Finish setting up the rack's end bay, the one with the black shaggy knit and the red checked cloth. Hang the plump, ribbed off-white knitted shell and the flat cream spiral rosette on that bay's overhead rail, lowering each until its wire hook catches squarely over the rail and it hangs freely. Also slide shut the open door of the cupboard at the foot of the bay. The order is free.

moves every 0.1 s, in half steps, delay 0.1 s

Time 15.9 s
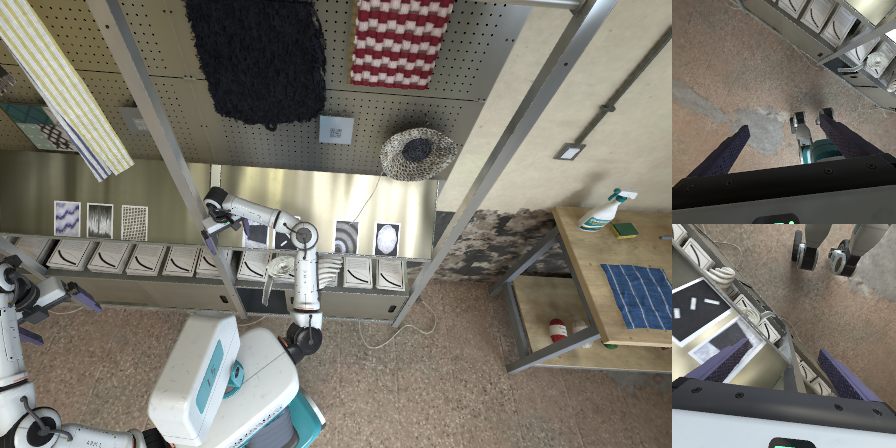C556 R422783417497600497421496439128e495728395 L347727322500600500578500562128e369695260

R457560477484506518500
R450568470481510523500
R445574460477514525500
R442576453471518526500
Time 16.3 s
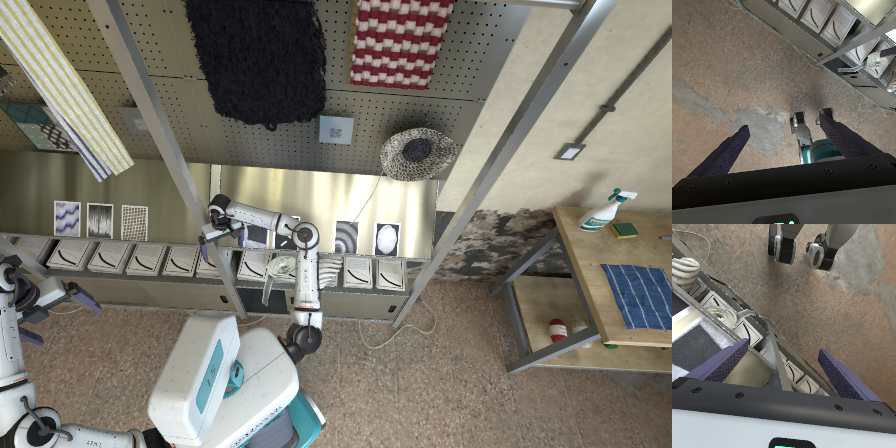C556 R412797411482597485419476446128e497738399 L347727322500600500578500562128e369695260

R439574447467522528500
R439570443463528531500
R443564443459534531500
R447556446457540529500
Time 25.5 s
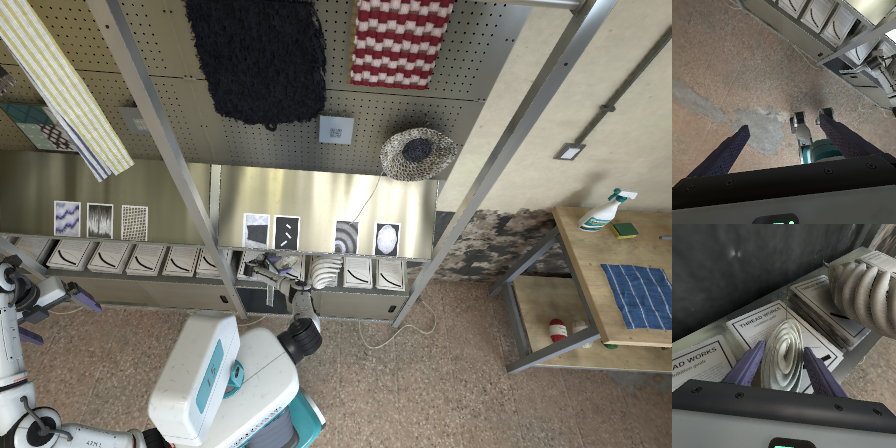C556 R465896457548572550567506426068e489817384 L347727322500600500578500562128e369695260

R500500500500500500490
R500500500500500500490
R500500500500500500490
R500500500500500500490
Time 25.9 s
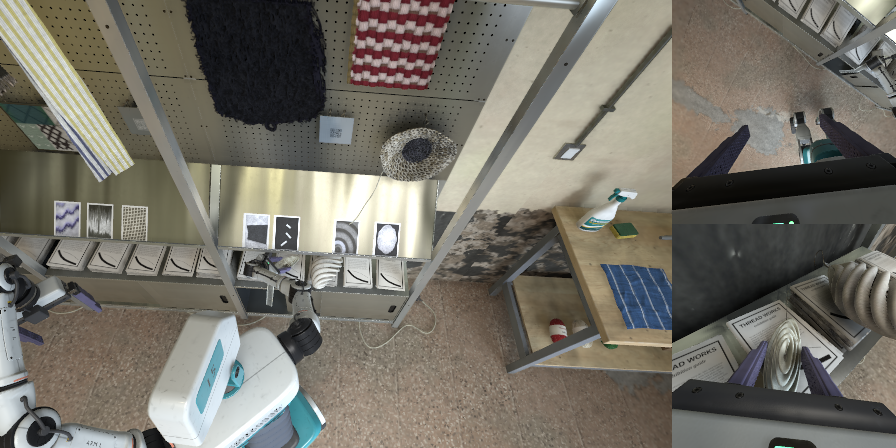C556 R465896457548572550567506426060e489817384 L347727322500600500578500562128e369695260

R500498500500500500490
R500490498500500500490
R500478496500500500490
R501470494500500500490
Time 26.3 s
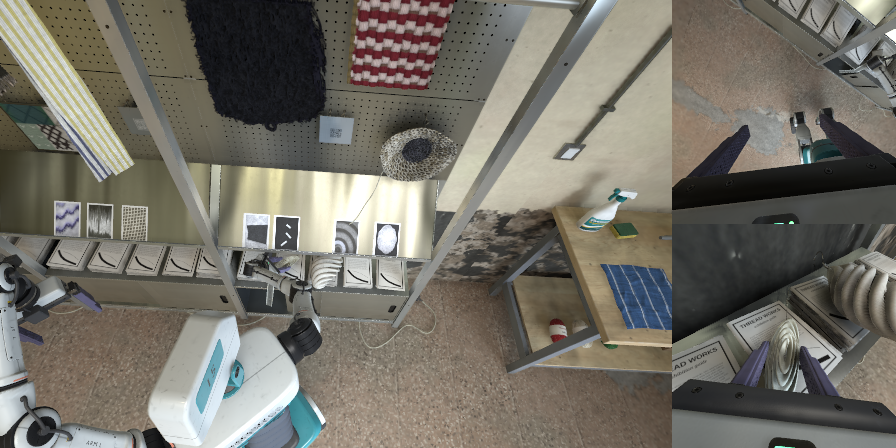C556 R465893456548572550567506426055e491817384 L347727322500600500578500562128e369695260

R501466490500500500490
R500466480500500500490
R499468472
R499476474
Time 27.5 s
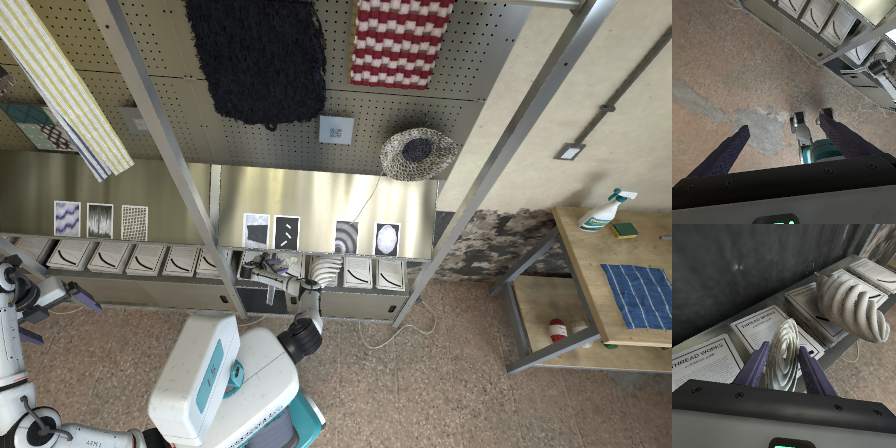C556 R462882446545573551569507428054e500817385 L347727322500600500578500562128e369695260

R443478445499482510500
R435472433499480512500e514502498
R433466428496478515500
R432460426492476515500
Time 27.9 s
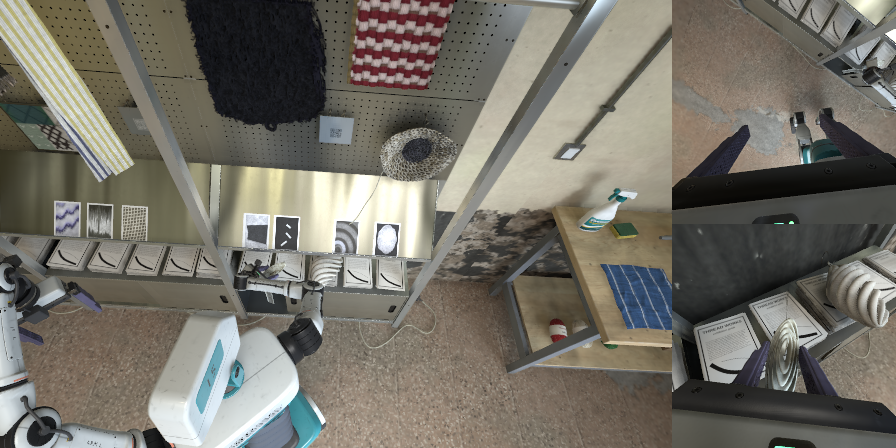C556 R448876432529577556579514440054e503818384 L347727322500600500578500562128e369696260

R434454423488478516500
R438446425486480514500
R443440426482480514500
R447434428480480515500
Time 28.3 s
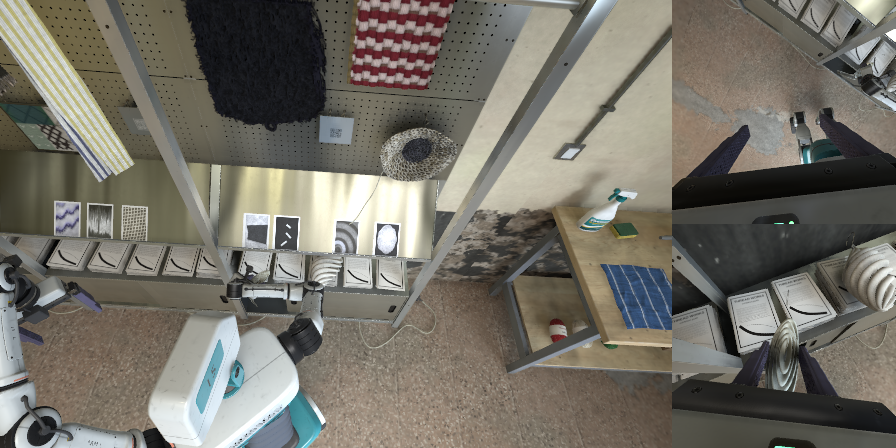C556 R435864415511586551586518452054e502817384 L347727322500600500578500562128e369696260

R453428431481480512500
R460422436481480510500e476482515
R463416442483482510500e474458533
R465410446485482510500e476430551
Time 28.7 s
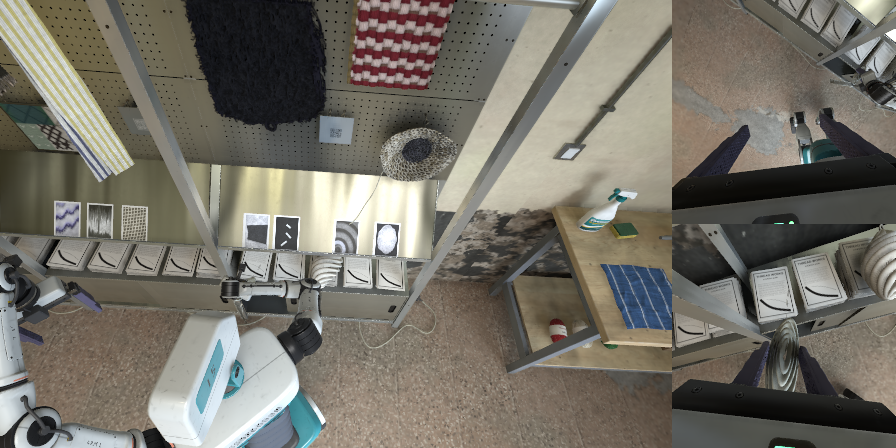C556 R425847401496592539591520463054e497813388 L347727322500600500578500562128e369695260

R472408449485482508500e476418553
R474406455487482508500e475416545
R475404459491482507500e474418537
R475400463493482507500e474412533
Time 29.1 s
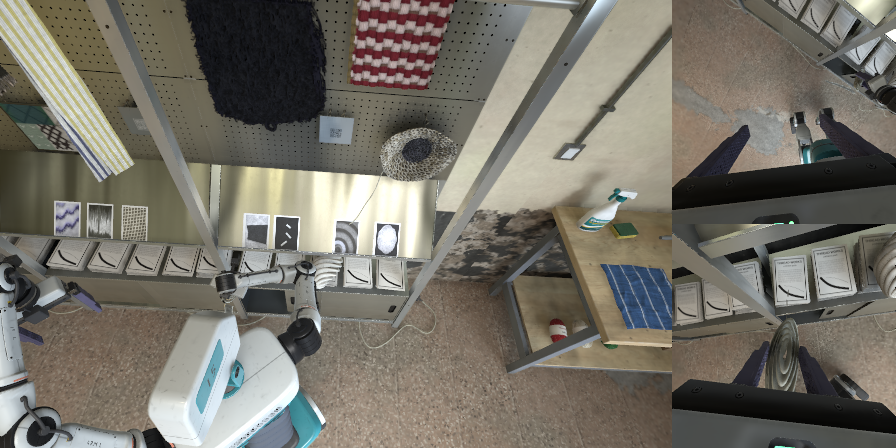C556 R419826391485594530594523475054e491795398 L347727322500600500578500562128e369695260

R476398469497482506500e477402529
R477396475499482506500e485394524
R475396477501482508500e492390517
R475396481503482510500e497388508 Le500502498
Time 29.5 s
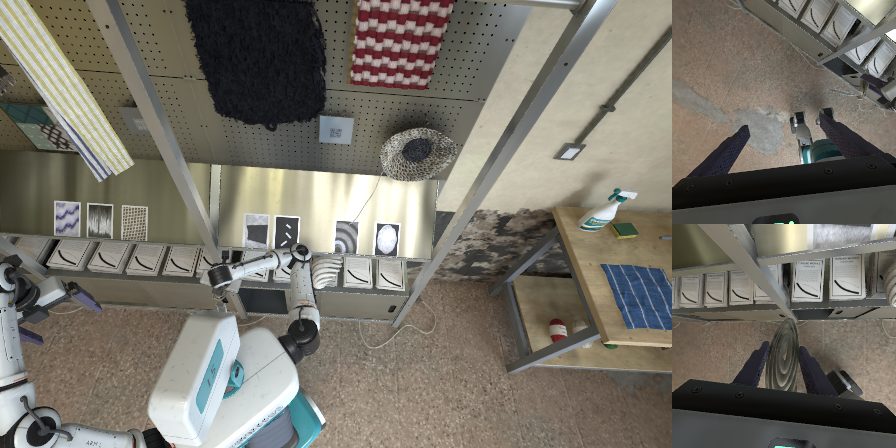C556 R414803384477593527595528488054e487772404 L347727322500600500578500562128e369695260

R474394485507482509500e502388500
R474394489509482509500e507390491
R477394491511482509500e512392482
R477392493513484508500e515400478
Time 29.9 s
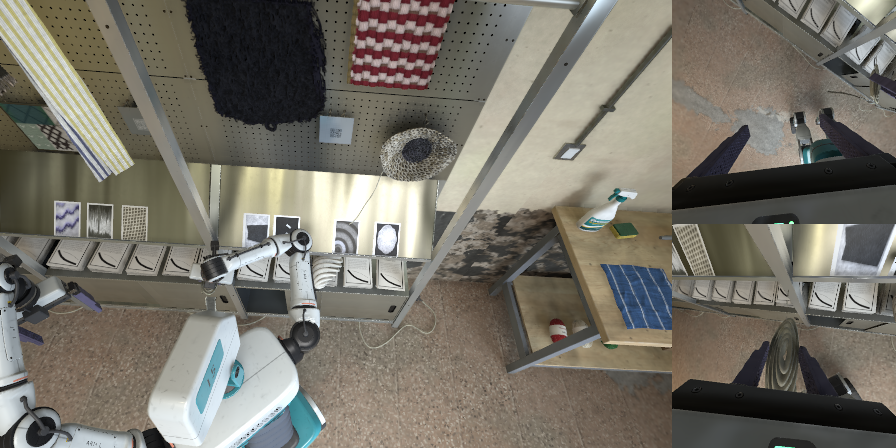C556 R409780381467590530594534503054e488747402 L347727322500600500578500562128e369695260

R479390492513484510500e509418475
R479390492515482510500e513426472
R481390494517484510500e509436473
R485390496520484512500e501448474
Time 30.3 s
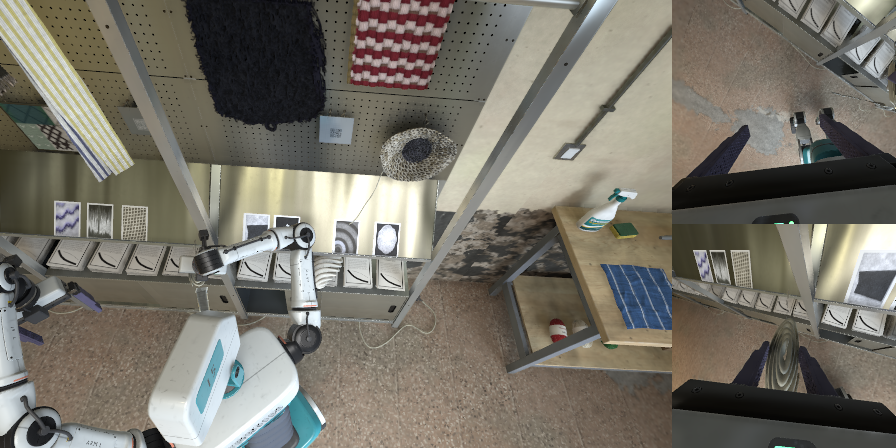C556 R404755380457583535590539519054e490730396 L347727322500600500578500562128e369695260

R487392495522484511500e499458476
R490390497521486509500e508450469
R494396497521486509500e516448466
R498436498515492506500e514470480
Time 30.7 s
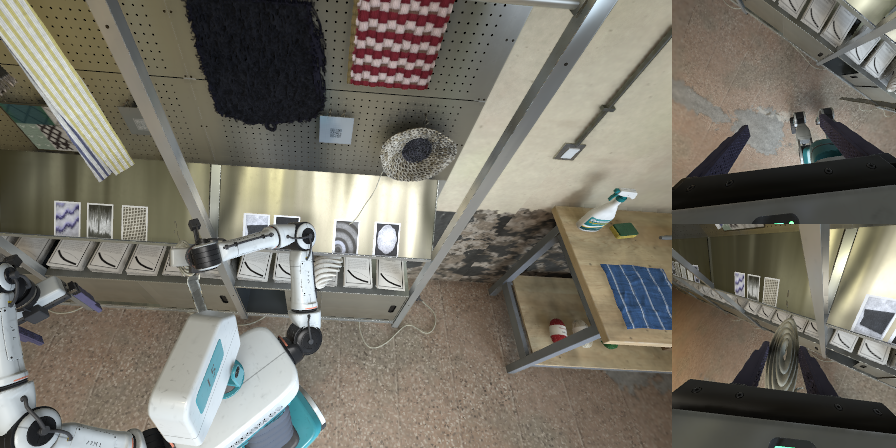C556 R402731379446574542584541536054e492719389 L347727322500600500578500562128e369695260

R498480500e505492493
Re502500500
hold
R502500500
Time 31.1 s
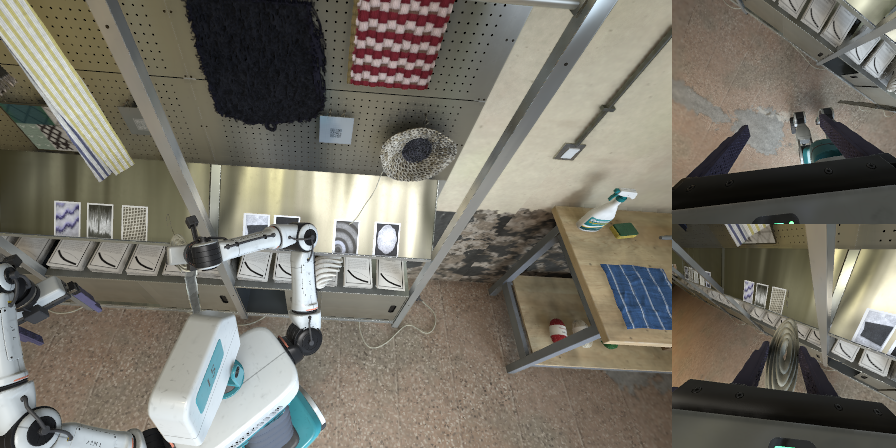C556 R402729379445572543583541538054e492718388 L347727322500600500578500562128e369695260

R502466500506496503500
R502420500517490508500
R504392500525488509500
R508386501529488511500e512466470
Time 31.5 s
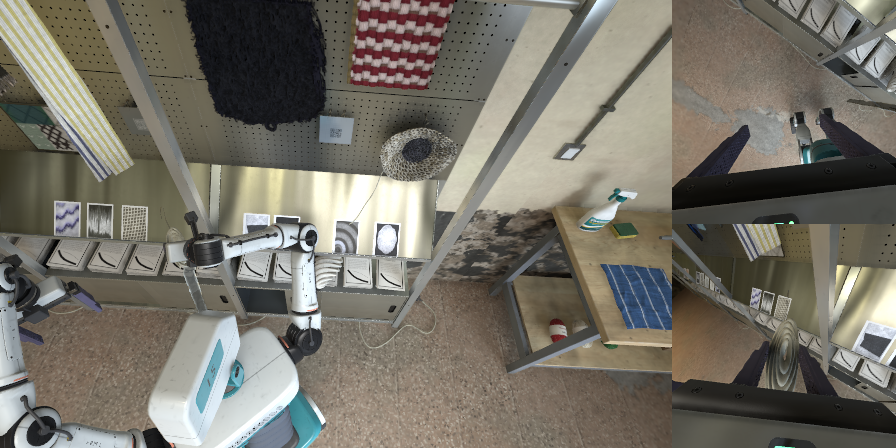C556 R403714379440564547579540547054e492713385 L347727322500600500578500562128e369695260

R513388506531490510500e519468472
R520390512533492510500e519474474
R524392515536496512500e521478477
R528394517536498512500e524482479
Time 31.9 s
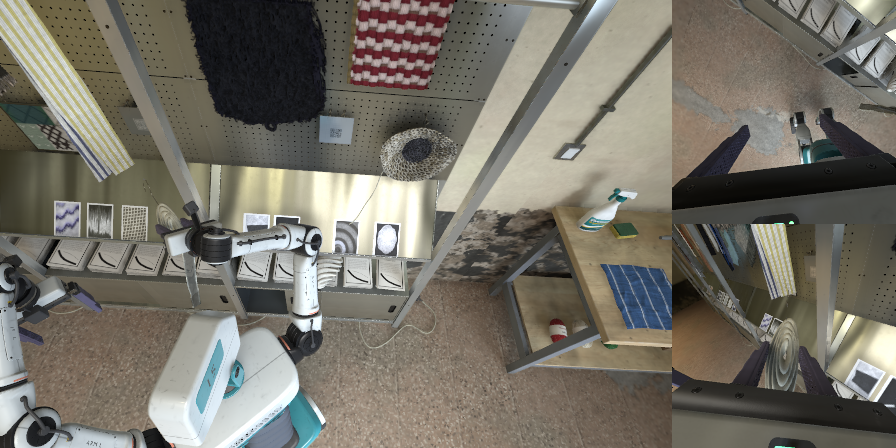C556 R407690381432546557573532561054e497707378 L347727322500600500578500562128e369695260

R533400520536500512500e526486483
R535408524536502512500e529492488
R537416526535504510500e529496492
R539422525535508510500e530498494
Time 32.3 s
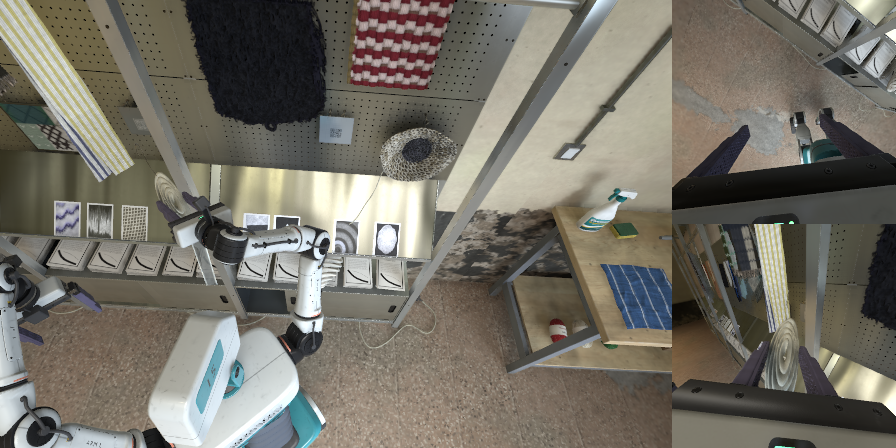C556 R414669386430524567571520567054e503705375 L347727322500600500578500562128e369695260

R542426527536510512500
R542426527536510512500
R542430529534512512500
R544432527532512512500
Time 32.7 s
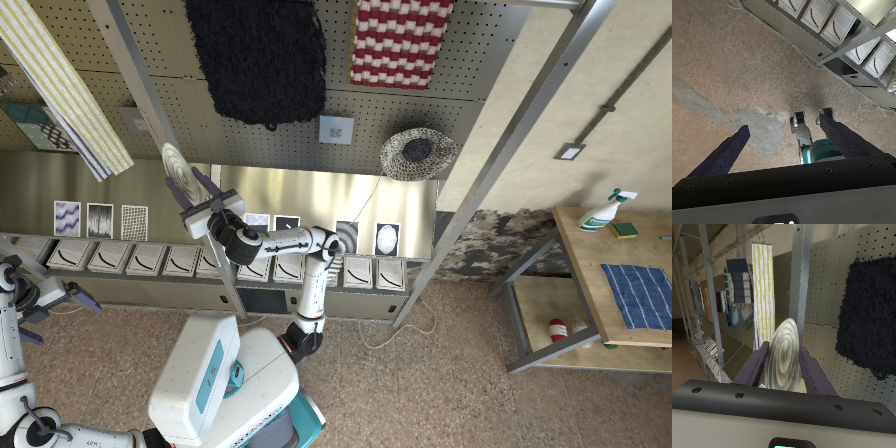C556 R424652392435499576576508565054e509706375 L347727322500600500578500562128e369695260

R546434527532514512500
R546436527532516512500
R544436527530516512500
R544436527530518512500
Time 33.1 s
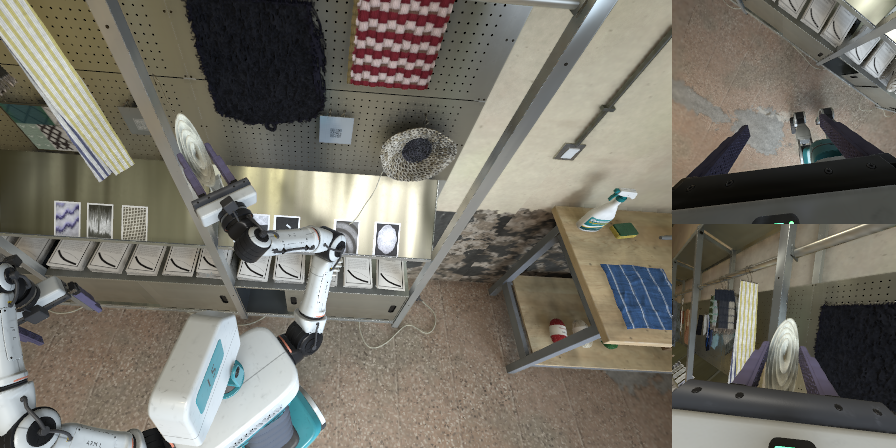C556 R434638398445475580582501557054e513708377 L347727322500600500578500562128e369695260

R546436527530518514500e519508504
R546436527530518514500
R546436529528520515500
R544438531528522515500
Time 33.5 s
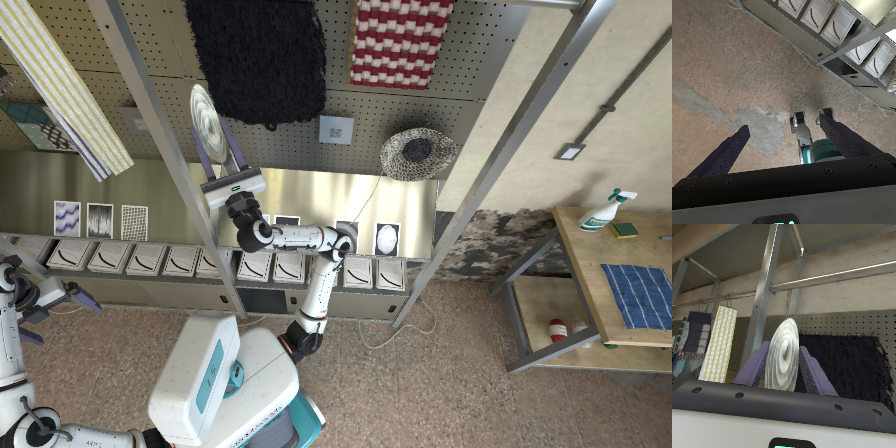C556 R444623404461452579590499544054e516709378 L347727322500600500578500562128e369695259

R544438533526522513500
R545438537526524513500
R543438537526526513500
R539440538524526513500
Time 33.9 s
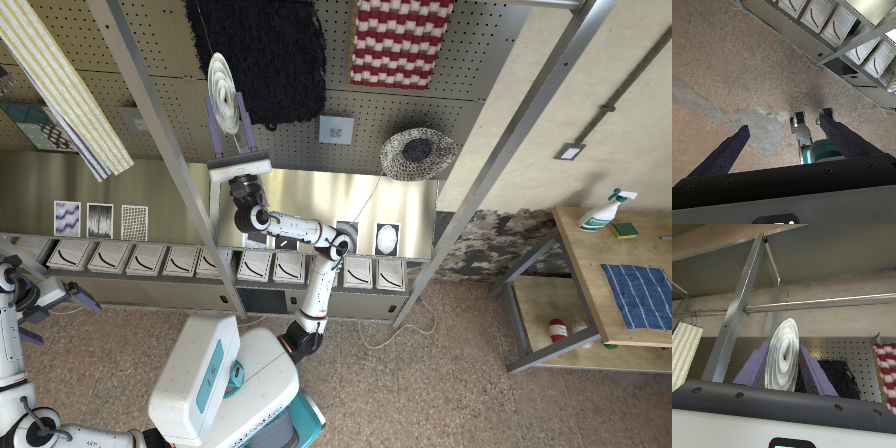C556 R454609412481434573597501526054e514710379 L347727322500600500578500562128e369695259

R537444536522524511500
R534450532521522509500
R527462525517516506500
R516474516511510505500
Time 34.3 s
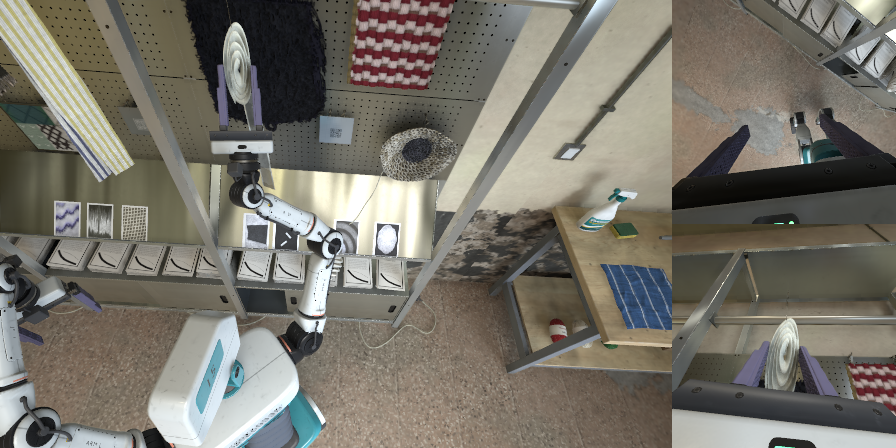C556 R461599419497423564599505511054e510710380 L347727322500600500578500562128e369695259

R509486507504506503500
hold
hold
hold
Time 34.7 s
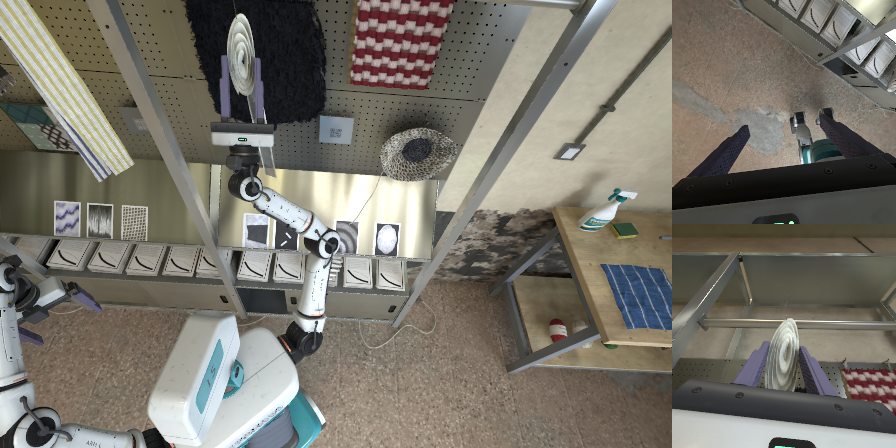C556 R462597420500422562599506508054e508709380 L347727322500600500578500562128e369695259

hold
hold
hold
hold
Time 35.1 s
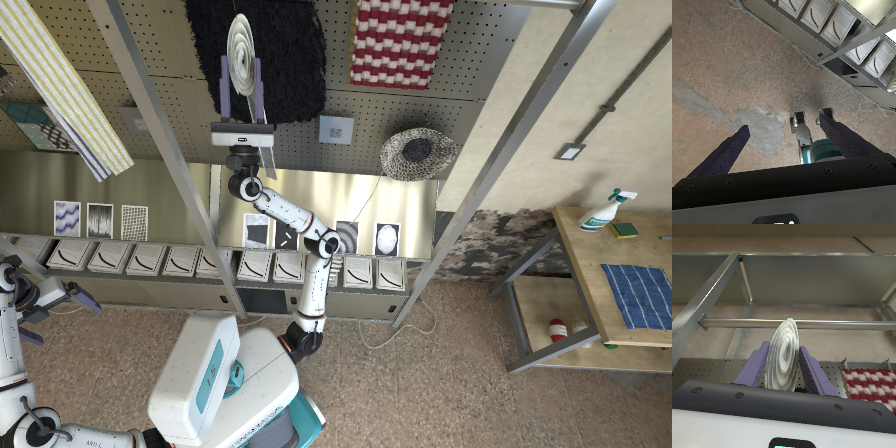C556 R462597420500422562599506508054e508709380 L347727322500600500578500562128e369695259

hold
hold
hold
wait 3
R501498508500504498500
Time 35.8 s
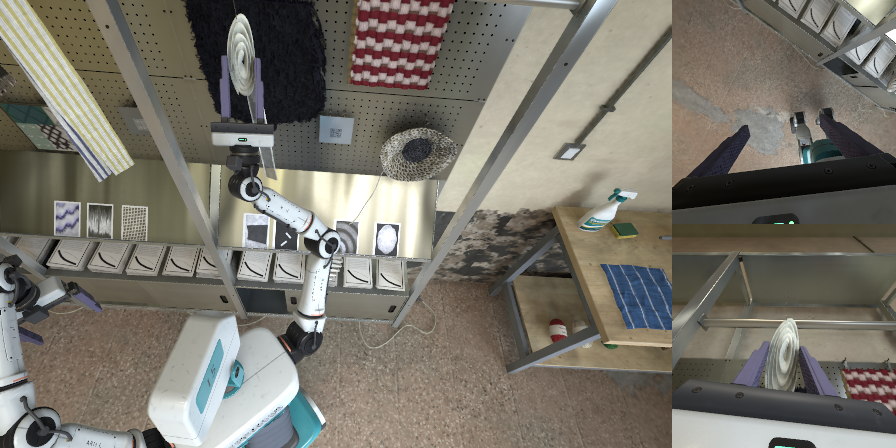C556 R462597420500422562599506508054e508709380 L347727322500600500578500562128e369695259

R504498520498510498500
R504498532496514497500
R503498544496516497500
R504500550498512498500
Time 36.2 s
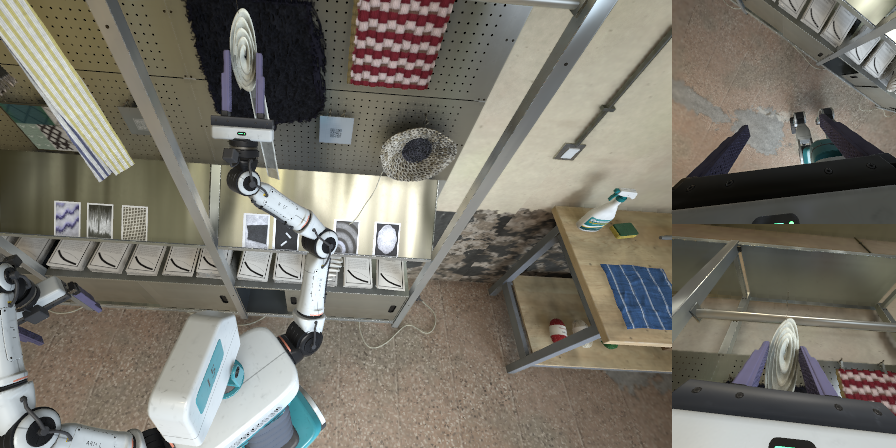C556 R463596427504423564600504498054e505708379 L347727322500600500578500562128e369695259

R502504550
R503510540
R501518528e509508507
R502526516
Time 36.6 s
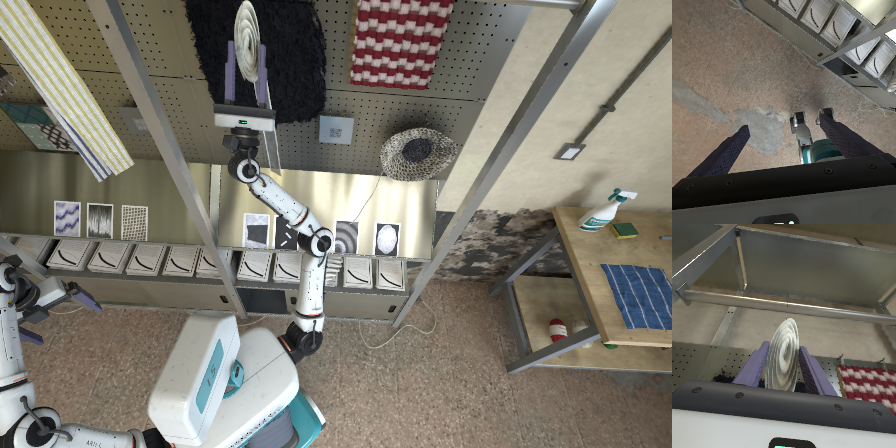C556 R463599436505423563600504496054e504710381 L347727322500600500578500562128e369695259

R501528508
R500526500498500500500
R500520496
R500512500
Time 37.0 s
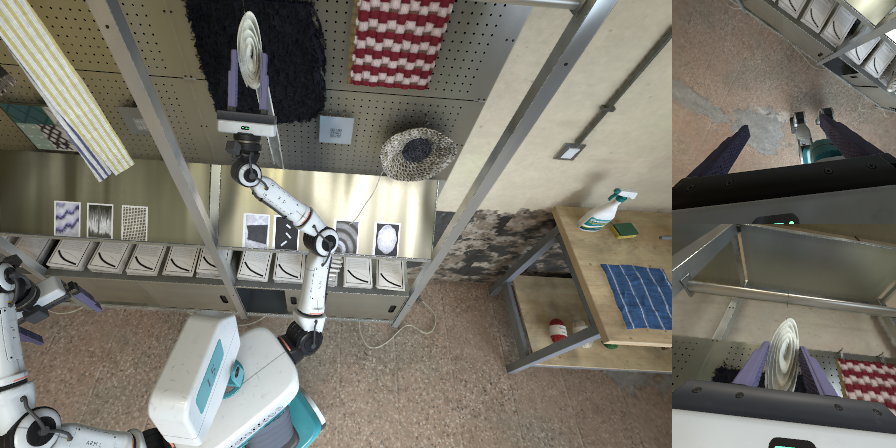C556 R464604436505424564600504496054e508713383 L347727322500600500578500562128e369695260

R500504502
hold
hold
hold
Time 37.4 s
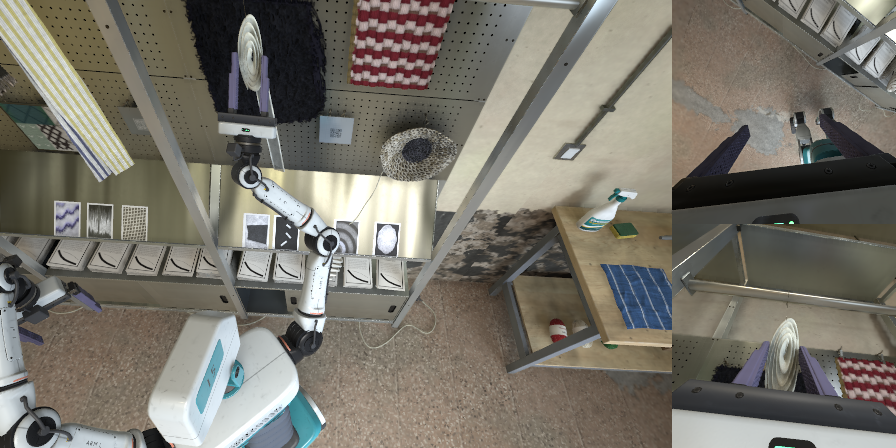C556 R464605437505424564600504496054e508713383 L347727322500600500578500562128e369695260

hold
hold
hold
hold
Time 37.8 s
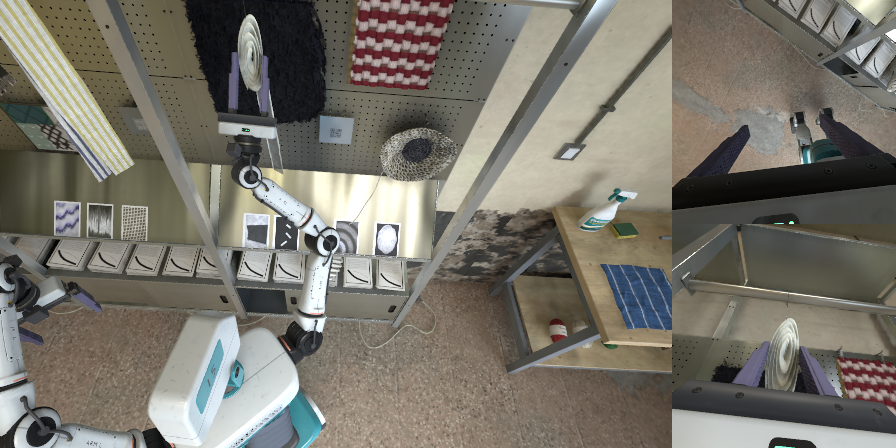C556 R464605437505424564600504496054e508713383 L347727322500600500578500562128e369695260

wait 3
R500500500500500500540
R500500500500500500540
R500500500500500500540
R500500500500500500540
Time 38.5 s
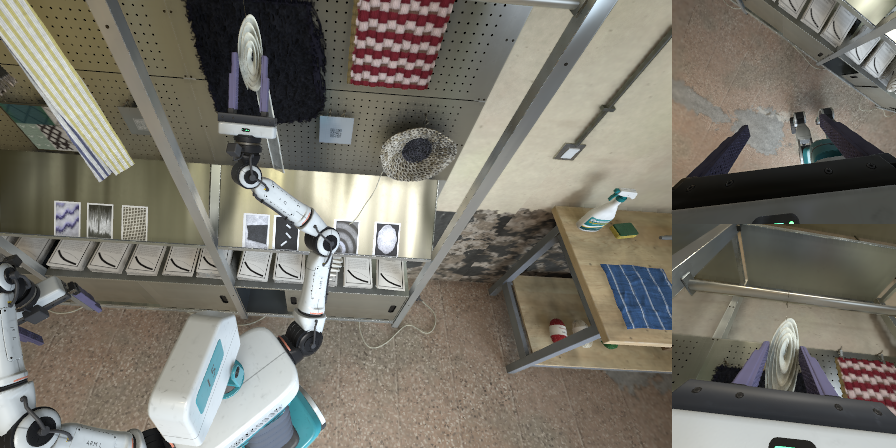C556 R464605437505424564600504496054e508713383 L347727322500600500578500562128e369695260

R500500500500500500540
R500500500500500500540
R500500500500500500528
hold
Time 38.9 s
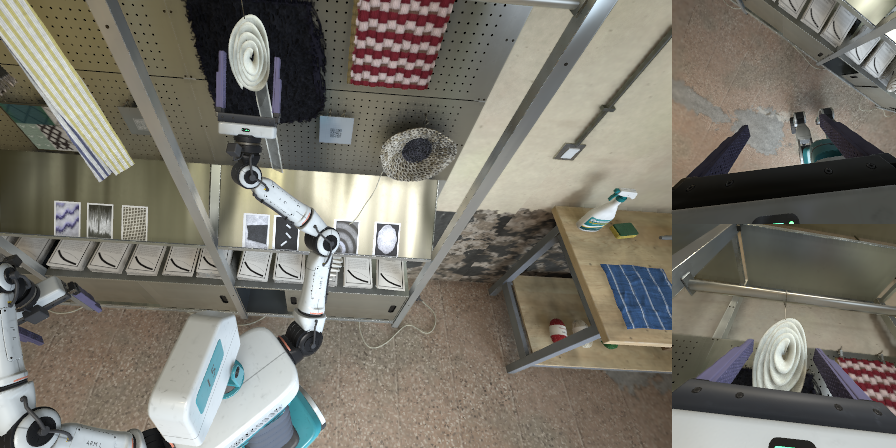C556 R464605437505424564600504496128e508713383 L347727322500600500578500562128e369695260

hold
hold
R500502496
R498504484
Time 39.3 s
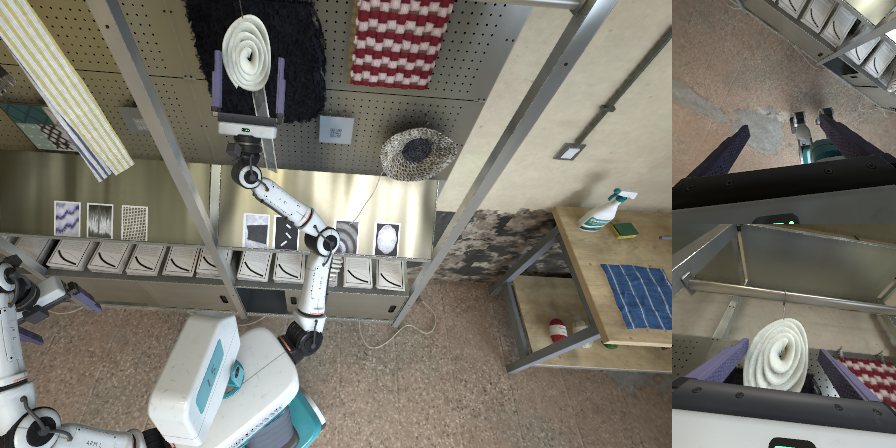C556 R464605437505424564600504496128e508713383 L347727322500600500578500562128e369695260

R498508470
R498516452
R498522436
R497530422
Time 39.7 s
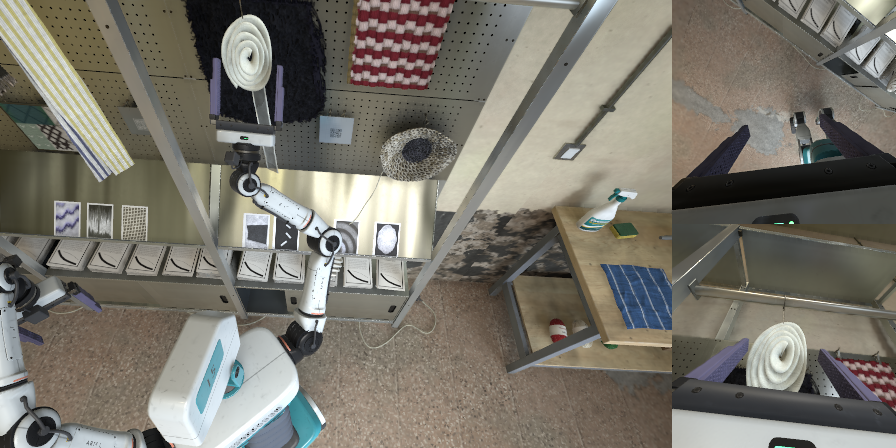C556 R463608428505424564600504496128e512714383 L347727322500600500578500562128e369695260

R496538416
R496548418
R497552426
R498548438e515498494
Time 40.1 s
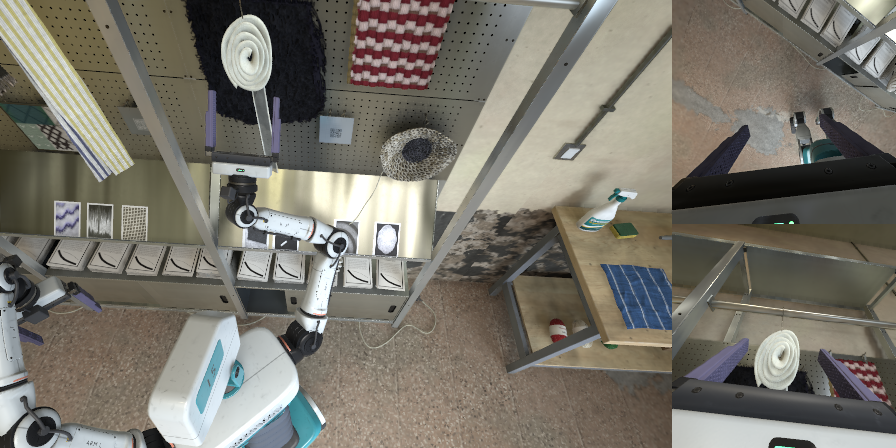C556 R462617410505423564600504496128e516715383 L347727322500600500578500562128e369695260

R498542448
R500530464
R499518478
R499508490
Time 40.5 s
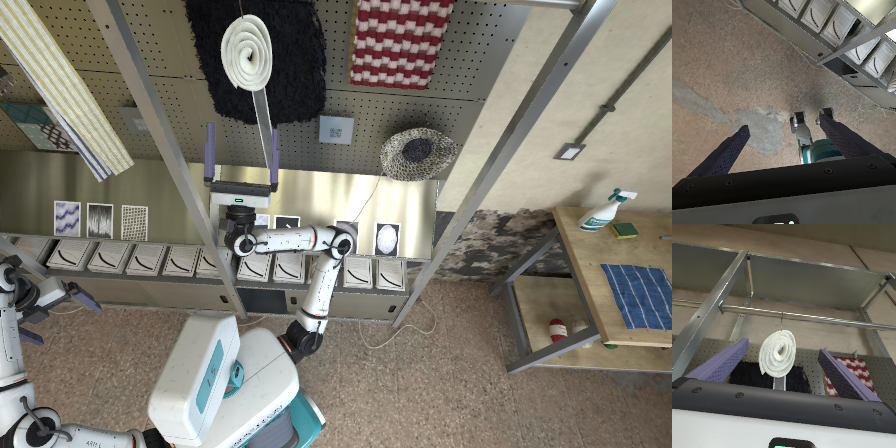C556 R462625400505424564600504496128e518715382 L347727322500600500578500562128e369695259

hold
hold
hold
R500502500 L500504500
R500512500e502512498 L500512500e502512502
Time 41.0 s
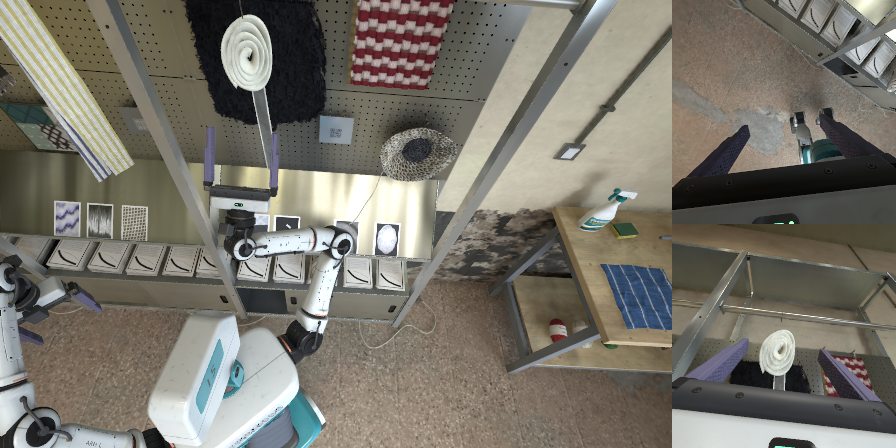C556 R462626399505424564600504496128e518715382 L347727322500600500578500562128e369695259

R500524500e500526498 L500522500e502526502
R500534502e500536500 L500534500e500536502
R500542500e500540500 L500544500e498540498
R500552500e502546502 L500552500e497542494
